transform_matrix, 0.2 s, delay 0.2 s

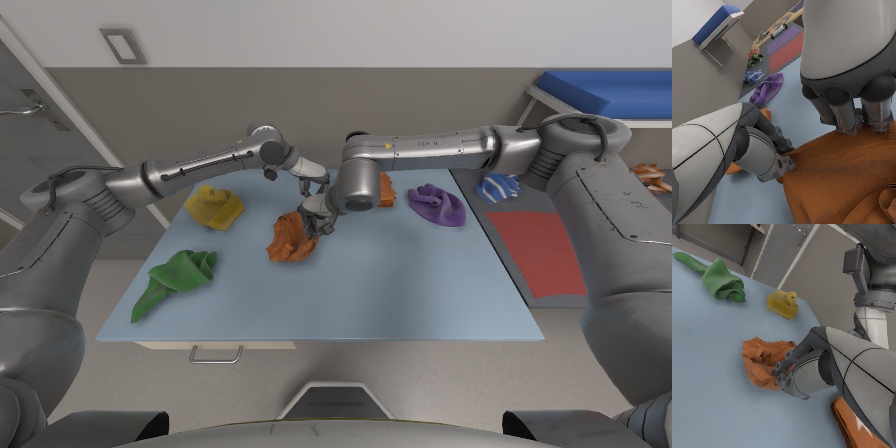R 513 54 879, 1 1 -100, 63 77 1, 0, tips 19 50 132, 28 59 137, 5 46 130, -11 51 131. L 638 59 879, 0 1 -100, -18 98 1, 2, tips 17 -38 135, 26 -56 136, 9 -57 138, -11 -52 131. Base. Head 0 48. Camera 135 1 1342, 67 0 -75, 0 -100 0
right matrix: -0.774 0.634 0.005 0.513 0.634 0.774 0.009 0.054 0.002 0.010 -1.000 0.879; gripper: 0.000; thumb: 0.019 0.050 0.132; index: 0.028 0.059 0.137; middle: 0.005 0.046 0.130; ring: -0.011 0.051 0.131
left matrix: -0.984 -0.176 0.001 0.638 -0.176 0.984 0.008 0.059 -0.003 0.008 -1.000 0.879; gripper: 0.002; thumb: 0.017 -0.038 0.135; index: 0.026 -0.056 0.136; middle: 0.009 -0.057 0.138; ring: -0.011 -0.052 0.131
base: 0.000 0.000 0.000
head: -0.001 0.837

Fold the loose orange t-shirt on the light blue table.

right matrix: -0.770 0.638 -0.007 0.512 0.638 0.770 0.001 0.058 0.006 -0.003 -1.000 0.884; thumb: 0.023 0.083 0.113; index: 0.018 0.030 0.123; middle: 0.005 0.044 0.129; ring: -0.011 0.051 0.132
left matrix: -0.985 -0.175 0.001 0.639 -0.175 0.985 -0.002 0.062 0.000 -0.002 -1.000 0.884; gripper: 0.001; thumb: 0.022 -0.082 0.112; index: 0.018 -0.029 0.122; middle: 0.005 -0.039 0.128
